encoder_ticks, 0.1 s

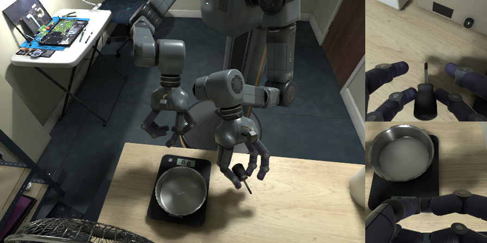R joints 64 -8 -61 69 -138 77 -71, 629 337 986, 38 39 -84, 71 -71 0, 0, tips 0 0 176, 22 14 130, -22 13 130, -22 -14 130. L joints 3 24 7 121 -13 -110 152, 518 557 967, 18 60 -78, 96 -29 0, 51, tips 22 35 176, 22 -35 176, -22 -23 177, -22 22 177. Torso joints 635. Camera 832 707 1586, -37 -53 -77, -79 61 -3
2781,1955,1353,2835,479,2920,1242,0,0,0,176,22,14,130,-22,13,130,-22,-14,130,2083,2320,2124,3420,1899,794,3776,51,22,35,176,22,-35,176,-22,-23,177,-22,22,177,635

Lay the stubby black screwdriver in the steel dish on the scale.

2781,1955,1353,2835,479,2920,1242,0,0,-1,177,22,14,130,-22,14,130,-22,-14,130,2091,2311,2126,3417,1888,791,3765,52,22,36,176,22,-36,176,-22,-13,175,-22,13,175,635
